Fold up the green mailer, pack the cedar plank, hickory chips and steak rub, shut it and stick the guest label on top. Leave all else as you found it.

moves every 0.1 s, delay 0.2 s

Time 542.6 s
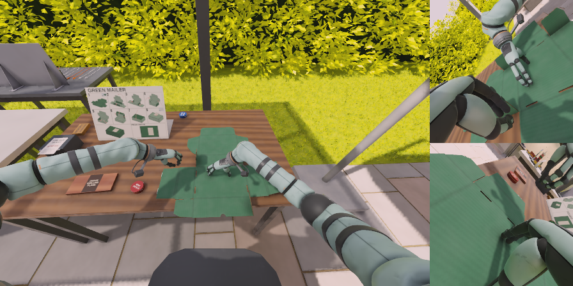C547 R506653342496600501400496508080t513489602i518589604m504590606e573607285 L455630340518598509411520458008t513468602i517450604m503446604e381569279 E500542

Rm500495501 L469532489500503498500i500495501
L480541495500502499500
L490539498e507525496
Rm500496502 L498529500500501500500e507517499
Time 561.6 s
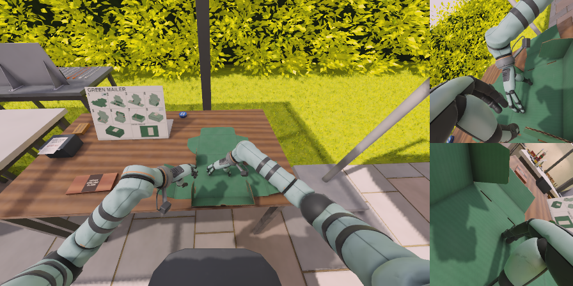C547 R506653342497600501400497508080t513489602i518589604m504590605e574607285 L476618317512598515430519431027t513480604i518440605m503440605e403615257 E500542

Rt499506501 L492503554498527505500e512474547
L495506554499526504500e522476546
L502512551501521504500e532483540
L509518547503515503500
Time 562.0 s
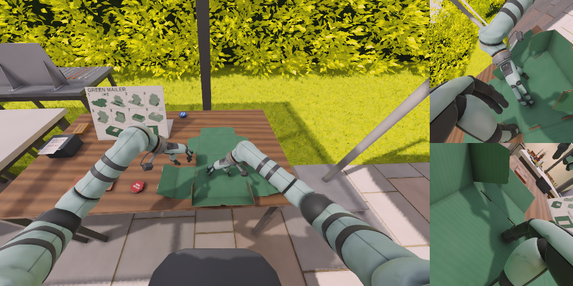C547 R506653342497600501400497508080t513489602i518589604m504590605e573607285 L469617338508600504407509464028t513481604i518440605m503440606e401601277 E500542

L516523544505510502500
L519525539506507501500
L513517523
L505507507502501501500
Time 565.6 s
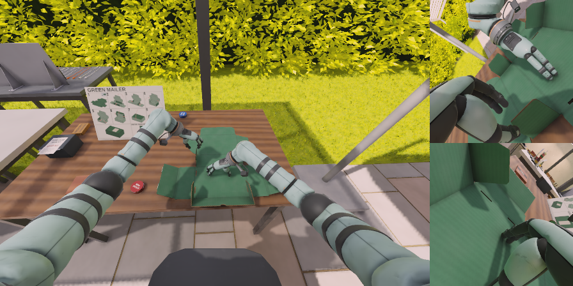C547 R505653342497600501400497508080t513489602i518589604m503590605e573607285 L475629365505599509400506493029t512482604i518440605m503440606e424593296 E500542

hold
hold
hold
Rm500494502
hold
hold
Rm500494501
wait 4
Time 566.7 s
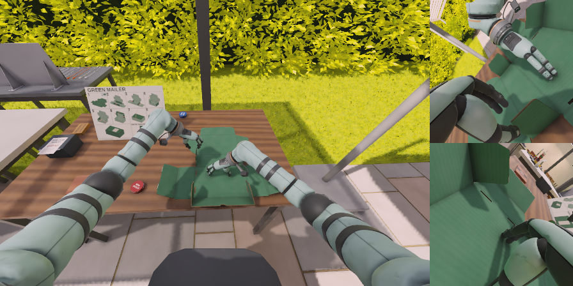C547 R506653342497600501400497508080t513489602i518589604m504590605e573607285 L475629365505599509400506493029t512482604i518440605m503440606e424593296 E500542

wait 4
Rm499494503
hold
hold
hold
Rm500494502 L500509501t500497500i500503500m500503500
L500518501t500494500i500506500m500506500
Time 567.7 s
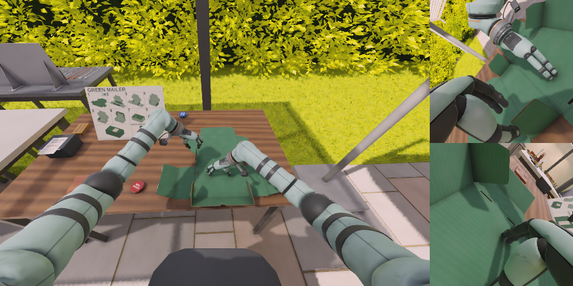C547 R505653342497600501400497508080t513490602i518589604m503590605e573607285 L475629365505599509400506493029t512482604i518440605m503440606e424593296 E500542

L500521500t500498500i500501500m500501500
L500520500t501494499i500504499m500502499
L500517500t500498500i500503500m500503500
L500511501t500496500i500505500m500505500
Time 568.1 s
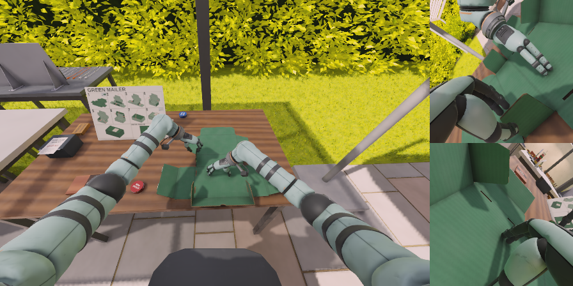C547 R505653342497600501400497508080t513489602i518589604m503590605e573607285 L475636365505599509400506493022t513478604i518443605m503443606e425595295 E500542

L500505501t500497500i500504500m500505500
Lt500496500i500505500m500506500
L500500500t500496500i500505500m500506500
Lt500496500i500505500m500506500
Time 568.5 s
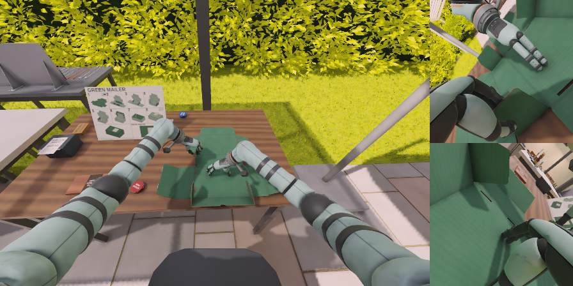C547 R505653342497600501400497508080t513489602i518589604m503590605e573607285 L476640366505599509400506493013t513474604i518448605m503448605e427596295 E500542

Lt500496500i500506500m500506500
Lt500496500i500506500m500506500
Lt500496500
L499499500t500496499i500503499m500502499
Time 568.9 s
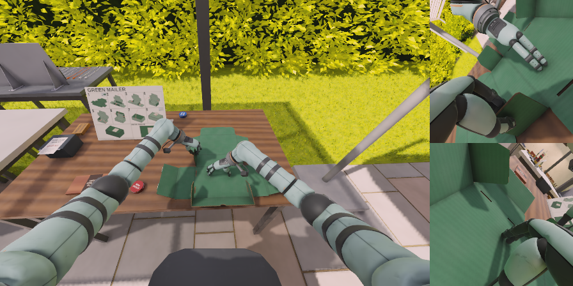C547 R505653342497600501400497508080t513489602i518589604m503590605e573607285 L476641365505599509400506493002t513470604i518454606m503455606e427596295 E500542

Rm500495501 L499496496501500500500t501489496i499507497m500504497
L500493491502500500500t502482493i499510495m501506496
L500492487502500500500t502482492i499511494m501507496
L501492484503500500500t502481492i499512495m501508496
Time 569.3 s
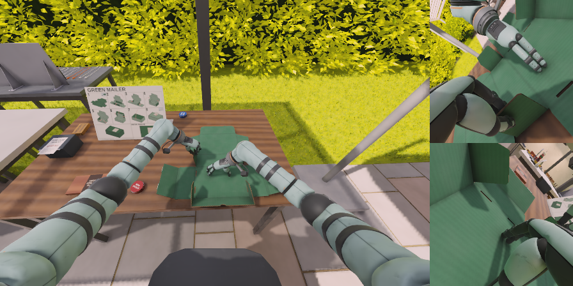C547 R505653342497600501400497508080t513489602i518589604m504590605e573607285 L475640364505599510400506493000t513468604i518457605m503456606e426597294 E500542

R501511498499500499500 L501495480503500500500
L501498476503500500500
L500502474503500500500t504481492i495510495
Rm499494503 L501507472503501500500
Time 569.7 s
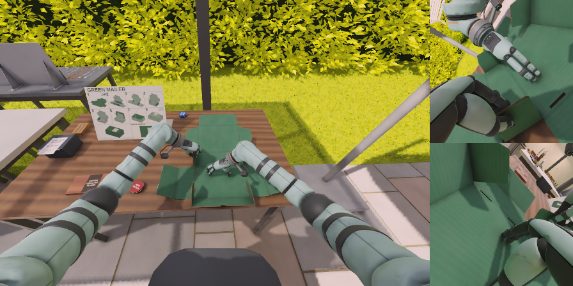C547 R505653342497600501400497508080t513489602i518589604m504590605e573607284 L476637357505599515400506493000t511468604i522459605m504457605e420602288 E500542

L501511473503501500500
Rt498506501 L501514475503500500500t507481492i495510495
L500516479502500500500
L500517483502500500500t508481492e500514479
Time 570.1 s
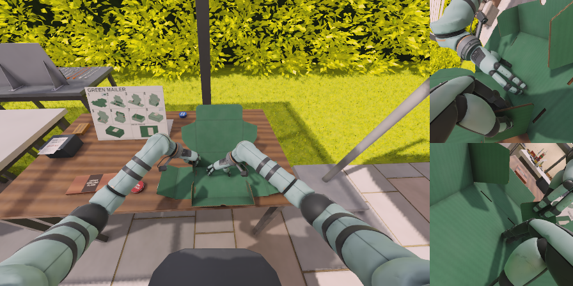C547 R505653342497600501400497508080t512490602i518589604m503590605e573607285 L476639346505597522400506493000t510468604i521459605m504457605e414608279 E500542

L500516490
L500514496
R501511500 L499510499
R501511500t500505501m501494502 Lt509481492
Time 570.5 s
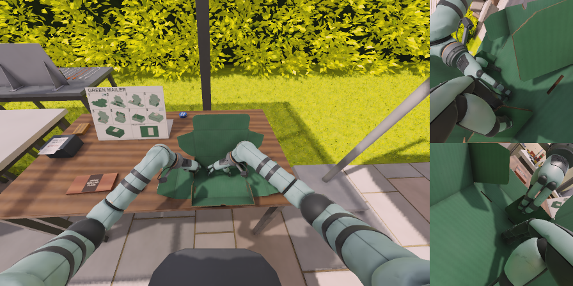C547 R505653342497600501400497508080t512490602i518589604m503590605e573607285 L477645341505597525400507493000t510468604i516458605m504457605e413613271 E500542

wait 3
Rt500505501
Rm501494502
hold
hold
Rm501494501
Rt500505501
Rt501505501
hold
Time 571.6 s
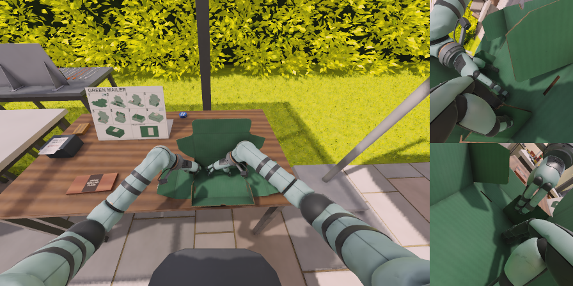C547 R505653342497600501400497508080t512490602i518589604m503590605e573607285 L477646340505597525400507493000t511468604i516458605m505457605e413614270 E500542

Rm501494502
Lt510481492
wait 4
Rm501494503
hold
hold
hold
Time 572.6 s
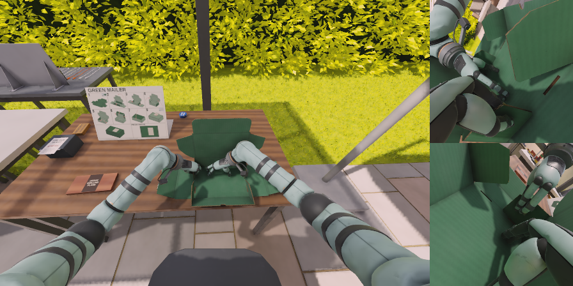C547 R505653342497600501400497508080t513490602i518589604m504590605e573607285 L477646340505597525400507493000t512468604i516458605m505457605e413614270 E500542

Rt501505501
hold
hold
hold
hold
Rm501493501
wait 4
Lt510480491i501510496
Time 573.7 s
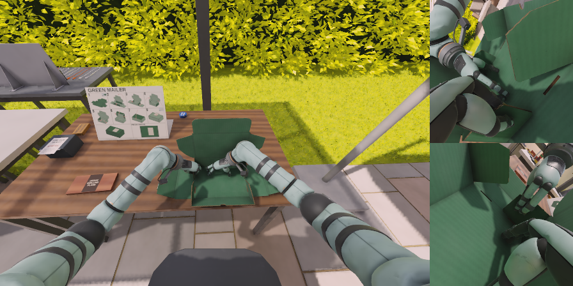C547 R505653342497600501400497508080t513490602i518589604m504590605e573607285 L477646340505597525400507493000t512468604i516458605m505457605e413614270 E500542

hold
hold
Rm500493502
hold
Rm500493503
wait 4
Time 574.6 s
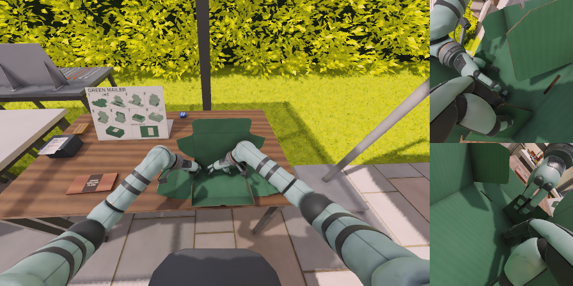C547 R505653342497600501400497508080t513490602i518589604m504590605e573607285 L477646340505597525400507493000t513467604i519458605m505457605e413614270 E500542

hold
hold
hold
hold
Rm500493502
hold
hold
hold
hold
Rm500493501
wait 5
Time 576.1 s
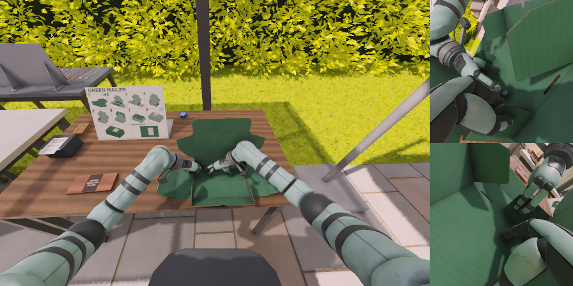C547 R505653342497600501400497508080t513489602i518589604m503590605e573607285 L477646340505597525400507493000t513467604i519458605m505457605e413614270 E500542

hold
Rm500493503
R501508498 Lt509478489i497512494m499509495
R502495496499502499500 L499505501t510473485i497516491m500511494
R505480493499505499500m501493502 Lt510472485m500510495
R512470486500510500500t500500501m501497500 L499505501500500501500i497516492m502508497
R520470478500514501500t500497501m500504499e534505480 L499506501m503507497
R526474473500517502500t500497500m500506498e536507473
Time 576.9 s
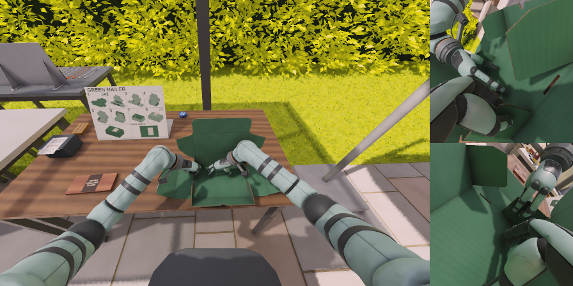C547 R507649340498600501401498511080t513494603i518589604m503584607e577606283 L477646340505597525400507493000t513467604i517458605m501457605e413614269 E500542

R528479474500518502500t500497500e534505471 L499507501i498517491m502509496
R524487483499513502500 Lm501511494
R520495493499508501500 L499508501
R518499498499505500500 Lm502510495
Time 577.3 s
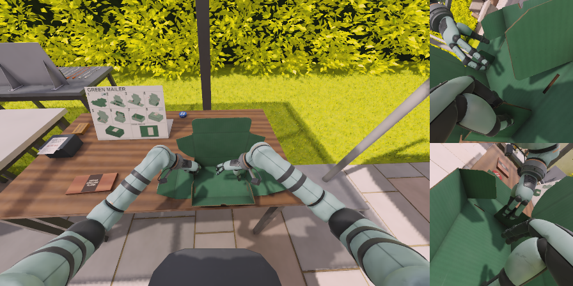C547 R517638330496600503406495535080t513491604i518589604m504589606e592609273 L477646340505597525400507494000t513467604i518458605m503456606e413614270 E500542

R516500500500504500500 L499508502t503473486i498518490m503511494
R509500500
R502498499500502500500t499504501i500498501m500497500
R496490491501507502500t500509501i500492501m500491500
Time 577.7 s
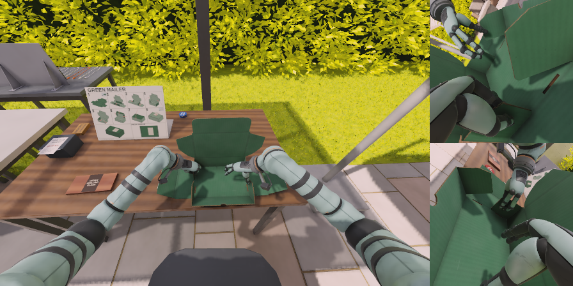C547 R525637328495600503410494544080t513490603i518589604m504589605e598608268 L477646340505597525400507494000t513467604i518458605m503457605e413614270 E500542

R490483481503513505500t500514501i500488501m500488500 L499508502
R483480471505519507500t500513500i500490500m500488500e492521470
R478481465507524508500t500511500i500494499m500488500e479531460
R479488464508527508500t500504500i500493499m500495500e469534447
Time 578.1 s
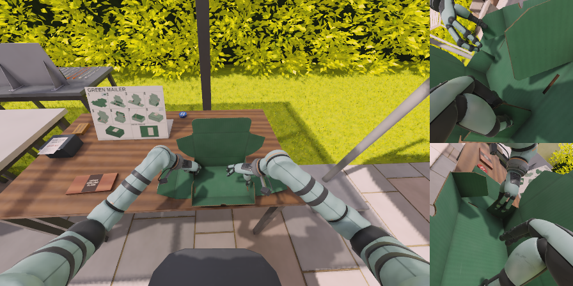C547 R523633324492599506416490553070t513499605i518581607m504581605e599610263 L477646340505597525400507494000t511467603i518458605m503457605e413614270 E500542

R484496465509527508500t500504500i500497500m500495500e463532434
R489504467510526507500t500503500i500497500m500496500e464523426
R493512471509524506500t500502500m500499500e470512429
R496524482506515503500t500511499i500492500m500497500e488502450
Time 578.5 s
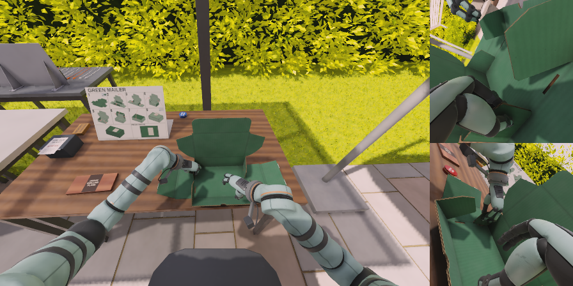C547 R515628309485596522444473578051t513508605i518572606m504572605e587624241 L477646341505597525400507494000t511467603i518458605m503457605e413614270 E500542

R498533494503506501500t500501500i500497500m500499500e502497475
R500533507t500507499i500496499m500496499e506498496
R500525515t500496500i500501500m499500500e504500508
R500513512m500501500e502500508
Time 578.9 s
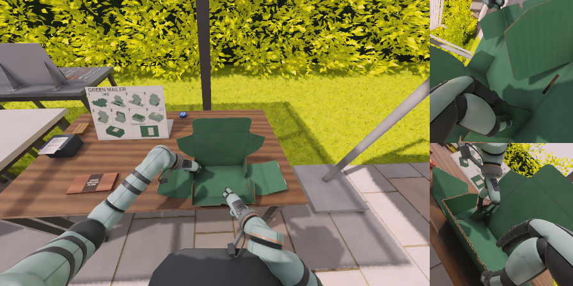C547 R513637301486593535466462586040t513515604i518567606m504568605e580626219 L477646341505597525400507493000t511467603i518458605m503457605e413614271 E500542

Lm501511495
R500500502
hold
R500498503
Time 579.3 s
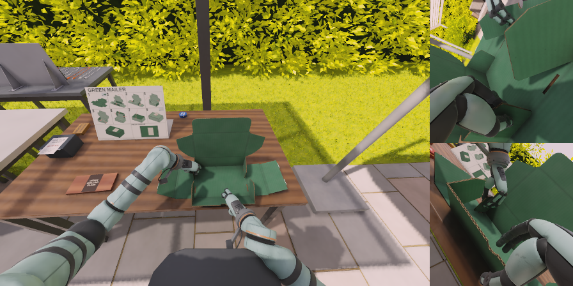C547 R512644304486593535466462586043t513512604i518568606m503568605e581626221 L477646341505597525400507493000t511467603i518458605m504457605e413614270 E500542

R501492511
R501486521
R500484525
R499485527
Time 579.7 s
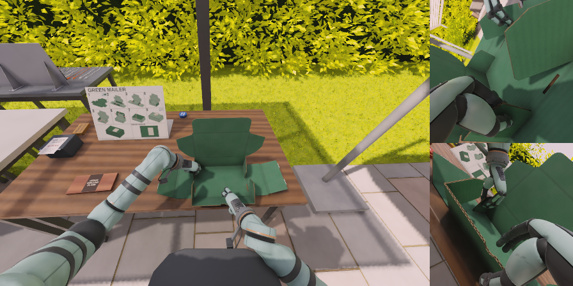C547 R513643306486593535466462586044t513511604i518568606m504568605e581626223 L477646341505597525400507493000t512467603i518458605m507457605e413614271 E500542

R499489528
R499493528 L499508501500500500500
R499497518t499504500e501498518 L499509500506500501500
R499499507t499505500e503499508 L499509499513501501500
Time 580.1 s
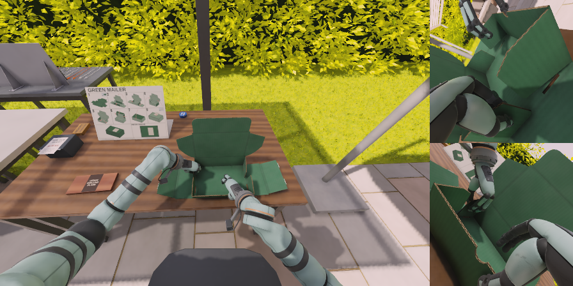C547 R512637317486593535466463586048t513508604i518568606m504569605e578627235 L477646341505597525400507493000t512467603i518458605m507457605e413614270 E500542

Rt499506500e501500501 L499510498516501501500
Rt499507500 L498510498516500502500
Rt499508500 L498510499517500502500
L499510499517501502500
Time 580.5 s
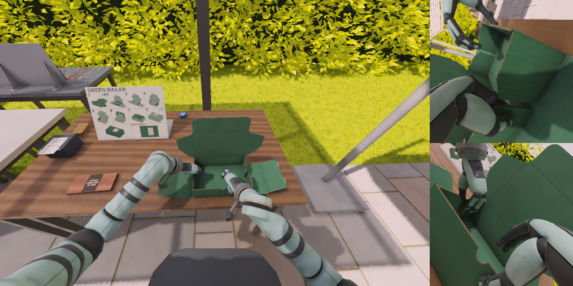C547 R512636322486593535466463586049t513507604i518568606m504569605e578627239 L477646340505591541400508495000t511467603i518458605m507457606e413617264 E500542

Rt500508500 L498510499517501502500
Rt500508500 L498510499516500502500
Rt501508500 L498509500514500501500
Rt501508500 L499508500512500501500e504506483
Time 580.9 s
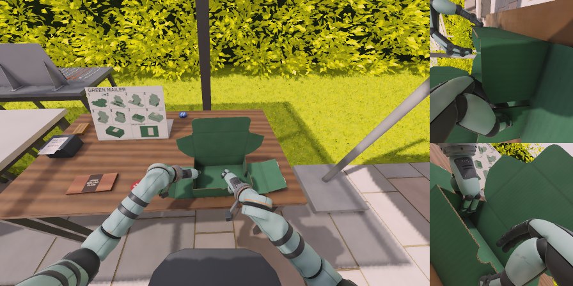C547 R512636322486593535466463586047t512509604i518568606m504569605e578627239 L476647340504577563400507497000t510467603i518458605m507457606e413622254 E500542

L499508500510500502500e505505486
L498508500510501502500e502503488
L498509500510501502500
Rt501507499 L498510500510500502500
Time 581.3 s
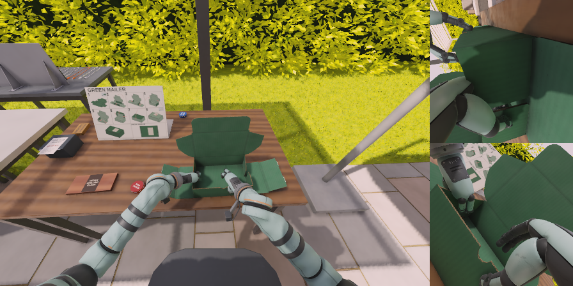C547 R512636322486593535466463586045t512510605i518568606m504569605e578627239 L476647340503565576400507498000t510467603i518458605m507457606e415624246 E500542

L498510500509500502500
Rt501506499
hold
Rt502505499
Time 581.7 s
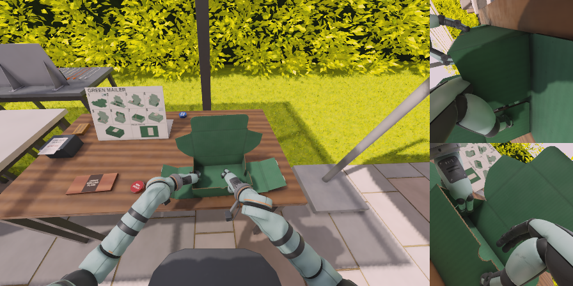C547 R512636322486593535466462586043t512512605i518568606m504569605e578627239 L476646340502559580400507498000t511467604i518458605m507457606e415625244 E500542

R499497500500499500500
R501489498500498500500t502505500
R505480496500497500500t500503500i500497499m500498500
R517479500498499501500t499499500i500495499m500495500
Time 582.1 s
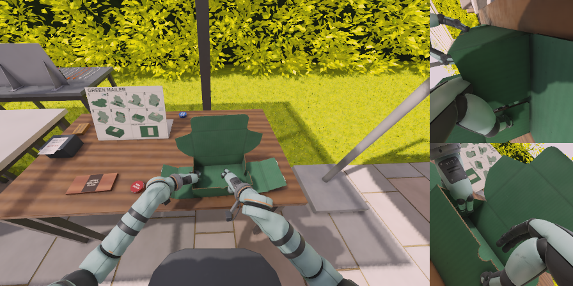C547 R512636321486593535465463586042t514513604i518568606m504569605e578627239 L476646340502560580400507498000t511467604i518458605m507457606e416625244 E500542

R529483506496501502500t499497500i500496500
R540487512494503503500t499503500i500499500m499500500
R548490516493504504500t500512499i500495500m500499500
R551492517493504505500t500501500i500499500
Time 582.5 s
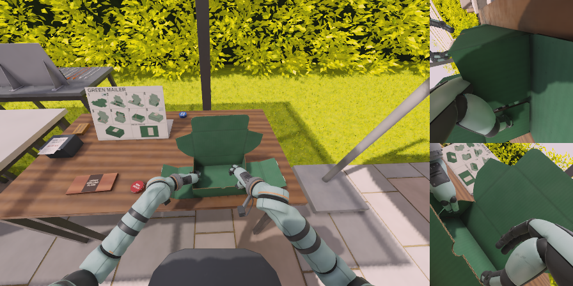C547 R522628322483594531465465587037t513514604i518564605m504564605e584625241 L476646340502560580400507497000t511467604i518458605m507457606e416625244 E500542

R551493517492504505500t500506499i500494499m500495499
R551496517492504505500t500495501i500502500m500499500
R551499518492503507500
R552502517491503508500
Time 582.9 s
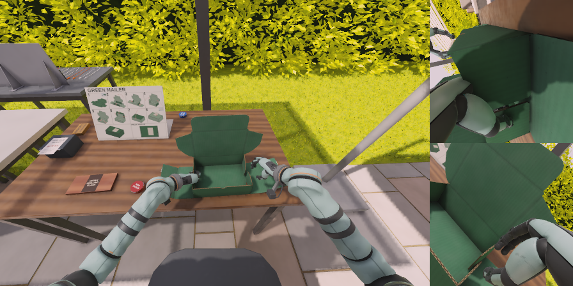C547 R544625329477595521473473592028t513520604i518560605m503562605e599617243 L476646340502560580400507497000t511467604i518458605m507457606e416625244 E500542

R552504517491502509500
R549510514491502511500
R546517511491503513500e510490498
R540526508490504515500e500500499
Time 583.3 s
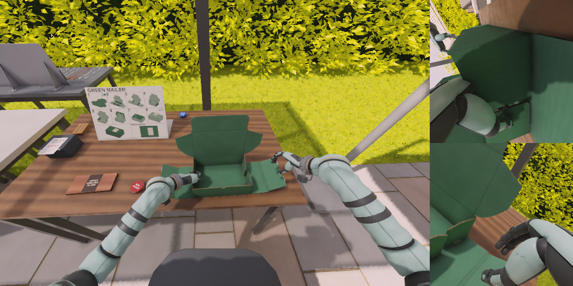C547 R567626335465593510479482596034t513516605i518563605m503563605e613606243 L476646340502560580400507497000t511467604i518458605m507457606e415625244 E500542

R531534505490504516500e494506502
R514539502490504516500e487512504
R497540501491505514500
R485530500493504510500
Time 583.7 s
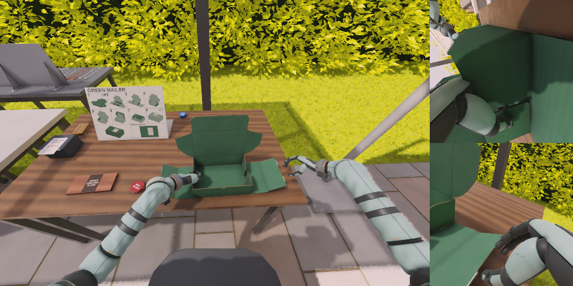C547 R583639338444583499487493599034t513516605i518563605m503563605e614605243 L476646340502560580400507498000t511467604i518458605m507457606e415625244 E500542

R479517499496503505500
R476507498
R473501498
R472499498500500500500
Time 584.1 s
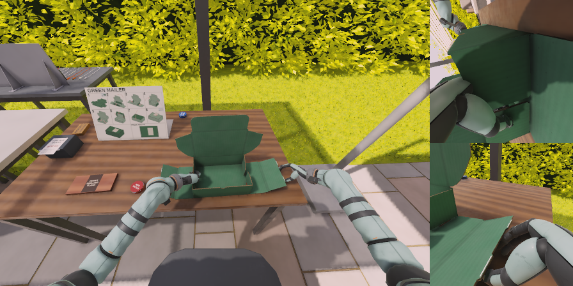C547 R576650337433574495493500600034t513516605i518563605m503563605e608610244 L476646340502560580400507498000t511467604i518458605m507457606e415625244 E500542

R473499498
R483498499
R493497500
R494488500503499495500
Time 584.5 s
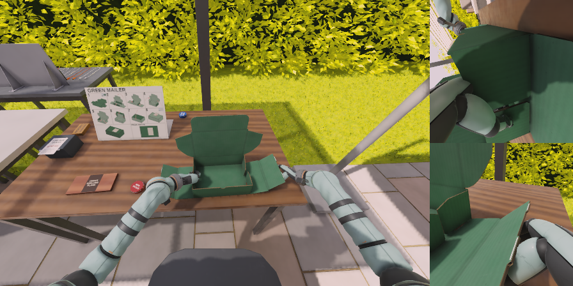C547 R565651336433574496493500600034t513516605i518563605m503563605e605613243 L476646340502560580400507497000t511467604i518458605m507457606e415625244 E500542

R491479500508497490500
R487476499514492487500
R486478498519486486500t499499499
R487482499520481488500
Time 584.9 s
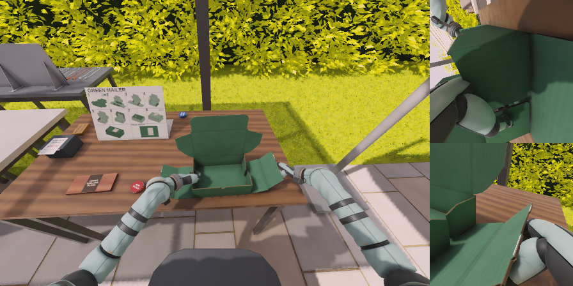C547 R563645336441581500489492599034t513516605i517563605m503563605e606612243 L476646340502560580400507498000t511467604i518458605m507457606e415625244 E500542

R488486500520478491500t499500500e500500504
R489488501519476493500t500500501e498501507
R489489502518475494500
R488489503517474496500
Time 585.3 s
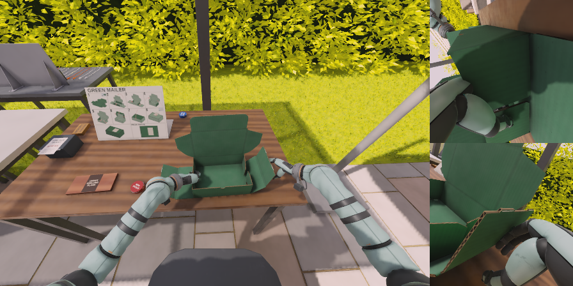C547 R558638336454588510458468585035t512515604i517563605m503563605e607611243 L476646340502560580400507498000t511467604i518458605m507457606e415625244 E500542

R486491504516473497500i501500501
R484492505514472499500
R483493505512471500500
R481494505510470502500
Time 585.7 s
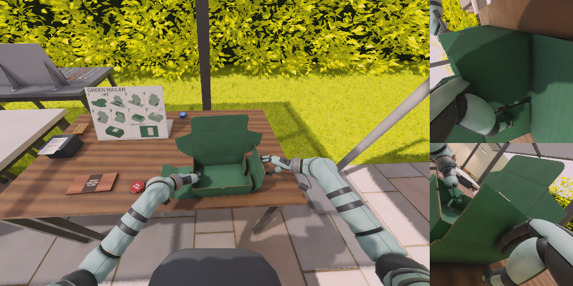C547 R553634338454587514428454552034t512515605i517562605m503563605e606611250 L476646340502560580400507498000t511467604i518458605m507457606e415625244 E500542

R479495505508471503500i501502500
R476496505505475502500i501503500
R476499504502479501500
R478507502501486500500i500503500
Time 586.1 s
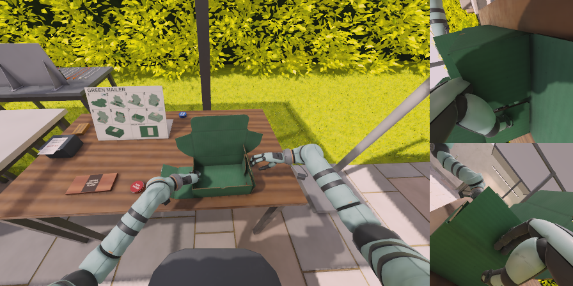C547 R545632339446584505416446510034t512515605i518561606m503563605e600608265 L476646340502560580400507498000t511467604i518458605m507457606e415625244 E500542

R481514500500493500500i500506500
R487511499i500508501
Ri500506501
Ri499500500
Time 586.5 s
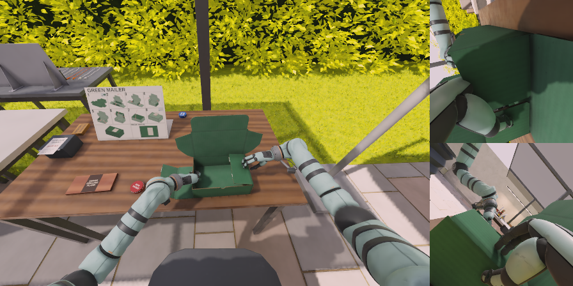C547 R537635340445583496417444493035t512515605i518563605m503563605e593606276 L476646340502560580400507498000t511467604i518458605m507457606e415625244 E500542

R499502500i499498500m500501501
R499503500500501498500t500502500i500497500
R497509500500501493500t500505499m500500501
R496515499500501488500t501509498i500496499m500498500
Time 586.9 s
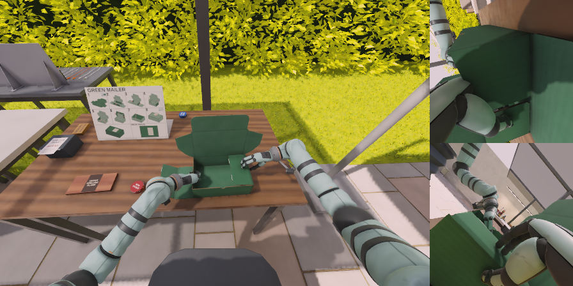C547 R536636340445583496417445493036t512515605i518564605m504563605e592606276 L476646340502560580400507497000t511467604i518458605m507457606e415625244 E500542

R495517499501501485500m500498500 L498511500
R495517499503501483500
R496515499507501484500m500498500
R497512500511502486500
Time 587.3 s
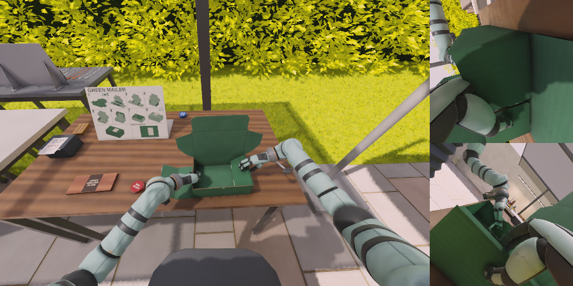C547 R536641340460591498409460493029t513521604i518563605m503563605e592606276 L476646340502560580400507498000t511467604i518458605m507457606e415625244 E500542

R499511500511502487500t500505500i500497500 L499510500507501501500
R500512500509502487500t500506500i500495500m500498500 L499508500506501501500
R501514500506503487500t500507499i500494500m500497500 L499507500505500501500
R502514500503503487500t500508498i500493499m500496499 L500505500504500501500
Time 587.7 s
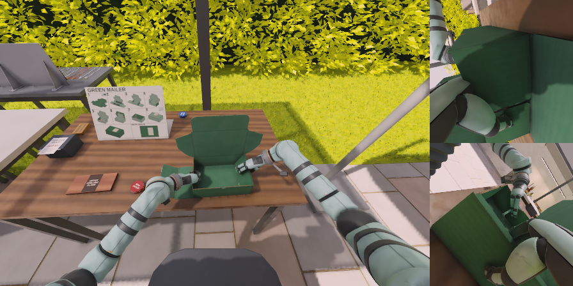C547 R536646340479597513402481490027t513522604i518562605m503562605e594607274 L476646340503560580400507498000t511467604i518458605m507457606e415624244 E500542

R502510500501503490500t500509498i500493499m500496499 L500503501503500501500
R501506500501502494500t501508498i500493498m500496499 L500502501503500501500
R500503499501501497500t501508499i500494499m500497500 L500500501502500501500
R500501499500500498500t501508498i500494499m500497500 L500499501501500501500
